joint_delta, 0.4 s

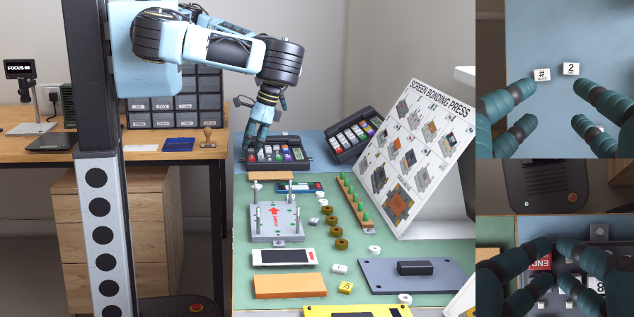R joints 79 18 -101 102 95 -78 -1, 318 6 67, -31 4 -95, 13 99 0, 3, tips 19 -10 131, 19 9 131, -19 10 131, -19 -9 131. L joints 96 76 -112 120 -110 62 -47, 460 298 110, 30 -4 -95, -13 -99 0, 30, tips 19 23 131, 19 -23 131, -19 -24 131, -19 23 131. Torso joints 715. Base. Camera 110 -1344 501, 12 94 -33, 99 -13 -2

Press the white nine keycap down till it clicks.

R478462497429494506469501t500500499i500500500m500500500r500499500 L500499500500499500501501t500499500i500500500m500500500r500500500 B500500500
